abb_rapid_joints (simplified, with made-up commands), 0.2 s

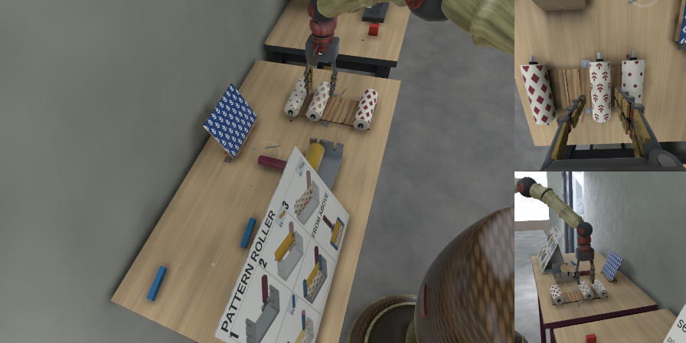R joints 53 66 18 41 0 55 43, 514 -635 93, 0 0 -100, 99 -11 0, 61. Torso joints 407. Base. Camera 394 214 839, 26 -52 -81, -95 -27 -13
MoveAbsJ [52.8,65.6,18.0,40.8,0.2,55.3,43.3], v10, fine, tool0;
g_MoveTo 61.3;
Set_torso [407.0];
Set_base [0.0,0.0,0.0];

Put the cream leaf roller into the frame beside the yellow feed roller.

MoveAbsJ [52.8,68.5,18.0,39.3,0.2,53.7,43.3], v200, fine, tool0;
Set_base [0.1,0.0,0.0];
